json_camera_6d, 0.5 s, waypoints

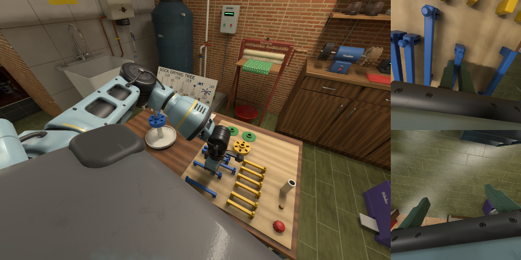R 517 223 94, 0 72 70, 15 -69 71, 110. L 82 181 627, 0 73 68, -52 59 -62, 11. Base. Head 39 44. Camera 1424, 0 -72 -69
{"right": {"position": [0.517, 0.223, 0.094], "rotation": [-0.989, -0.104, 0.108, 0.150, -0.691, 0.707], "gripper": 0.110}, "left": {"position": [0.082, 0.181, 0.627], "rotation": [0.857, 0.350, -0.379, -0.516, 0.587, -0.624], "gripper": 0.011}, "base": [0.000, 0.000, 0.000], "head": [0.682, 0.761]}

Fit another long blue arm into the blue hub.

{"right": {"position": [0.517, 0.223, 0.094], "rotation": [-0.989, -0.104, 0.107, 0.150, -0.691, 0.707], "gripper": 0.110}, "left": {"position": [0.078, 0.144, 0.600], "rotation": [0.890, 0.311, -0.332, -0.455, 0.615, -0.644], "gripper": 0.000}, "base": [0.000, 0.000, 0.000], "head": [0.680, 0.760]}
